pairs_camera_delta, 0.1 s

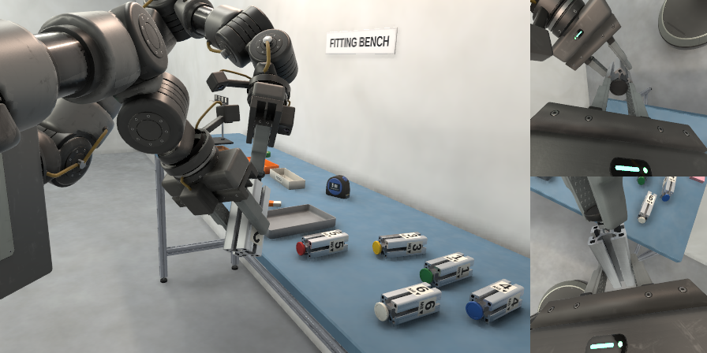R -26 68 621, 47 68 57, 83 -12 -54, 40. L -14 -7 656, -14 90 -41, -9 40 91, 29. Camera 419, 2 -97 -26

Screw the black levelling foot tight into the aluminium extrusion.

R: position x=+0 y=-1 z=+0 rotation rx=+0.0 ry=+0.1 rz=+0.0 grip=-10 | L: position x=-1 y=+0 z=+0 rotation rx=+0.0 ry=-0.1 rz=+0.0 grip=+15
